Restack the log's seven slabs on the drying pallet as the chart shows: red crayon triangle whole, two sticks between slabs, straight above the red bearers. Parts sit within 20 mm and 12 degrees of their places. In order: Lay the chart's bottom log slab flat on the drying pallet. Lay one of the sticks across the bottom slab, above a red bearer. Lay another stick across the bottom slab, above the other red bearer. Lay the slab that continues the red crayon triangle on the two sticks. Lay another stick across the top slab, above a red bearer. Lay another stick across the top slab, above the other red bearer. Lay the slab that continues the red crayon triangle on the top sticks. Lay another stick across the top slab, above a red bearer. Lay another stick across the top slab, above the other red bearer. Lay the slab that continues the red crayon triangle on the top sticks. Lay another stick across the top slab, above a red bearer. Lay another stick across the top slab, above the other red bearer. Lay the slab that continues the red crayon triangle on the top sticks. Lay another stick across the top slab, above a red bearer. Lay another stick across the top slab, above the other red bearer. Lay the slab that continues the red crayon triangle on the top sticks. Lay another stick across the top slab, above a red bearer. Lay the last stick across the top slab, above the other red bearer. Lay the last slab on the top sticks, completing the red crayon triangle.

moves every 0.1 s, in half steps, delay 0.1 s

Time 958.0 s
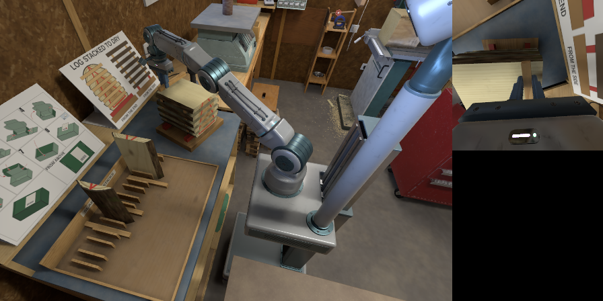C547 R430645490500600500417500556017e493598429

R502502501500504500500
hold
hold
R497516500
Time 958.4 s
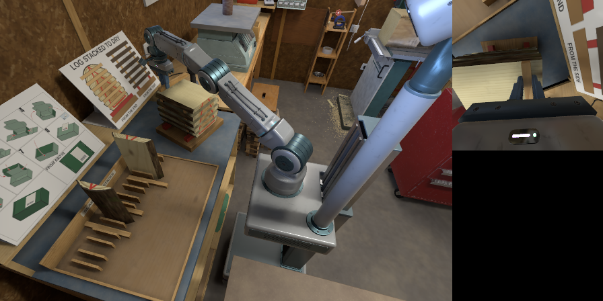C547 R430645490500600500418500557017e493598429

R497528500
R497528500
R498514499500500500517
hold
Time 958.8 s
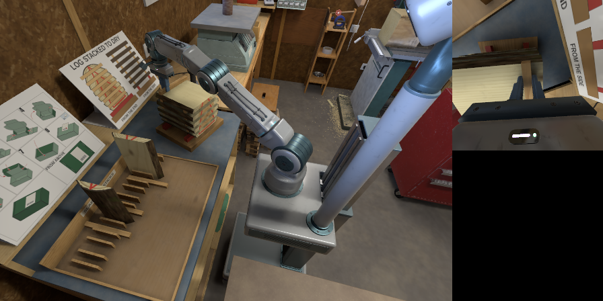C547 R430650490500600500418500557033e492598428

hold
R500500500
R502494501
R500472500
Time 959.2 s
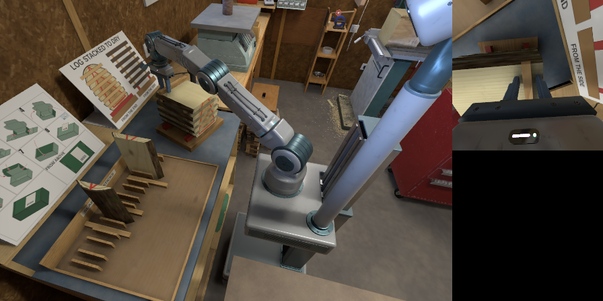C547 R430650490500600500418500557034e492599428

R500450497500498500500
R505446479502490504500
R510458458505480506500
R515470430510470507500
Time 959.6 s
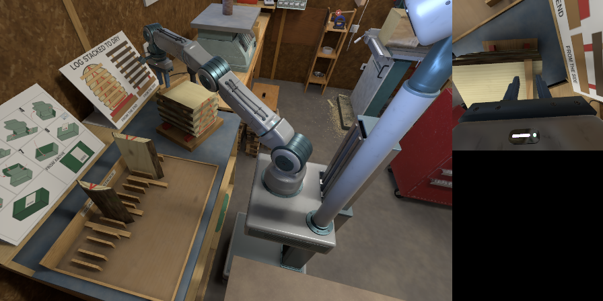C547 R430641486498600502414497551034e495589423

R515486415511466505500
R518496408511464505500
R520502402512464504500
R523506394513464502500
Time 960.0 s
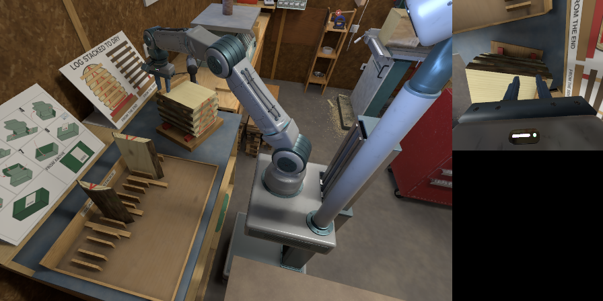C547 R434639467492599509404490527034e504568405

R522510391513464502500
R522510391513464502500
R522510391513464502500
R521510390514466500500
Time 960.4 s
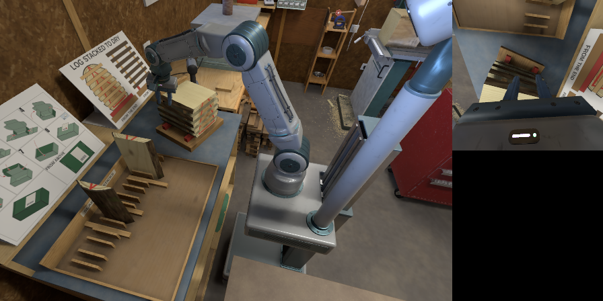C547 R438641444487598517401487499034e517556390

R521512390516468499500
R520512392516468499500
R520514392514468500500
R519516393516468501500
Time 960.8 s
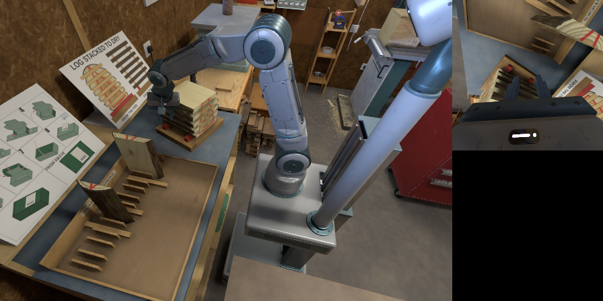C547 R442644420481595525404488474034e528550380

R516520394517468500500
R510524392517470500500
R504530393518470503500
R497536396518470503500
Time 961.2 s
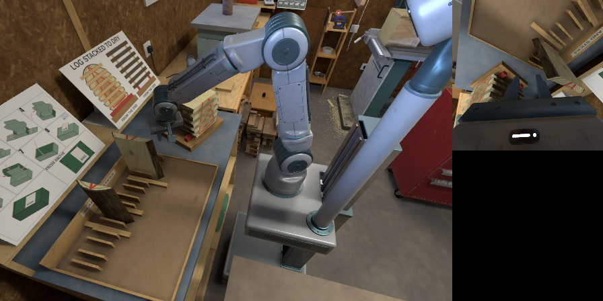C547 R444649397474591532413492451034e534548373

R495542399517470504500
R490548400517472504500
R488550399515472503500
R484554401514470505500
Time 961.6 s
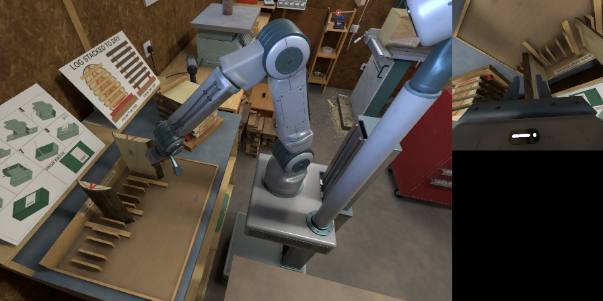C547 R442659375464586536426497433034e529550365

R482558404513470506500
R479562407510470507500
R477564408510470507500e456536437
R472566412509470509500
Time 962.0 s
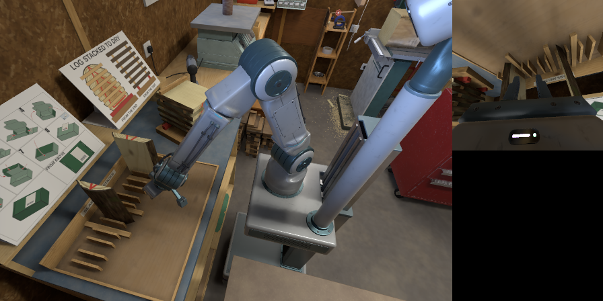C547 R438672355453581535442501418034e520557351

R466570415508470510500
R460572421506468512500
R451570427504468512500
R446564440501472513500
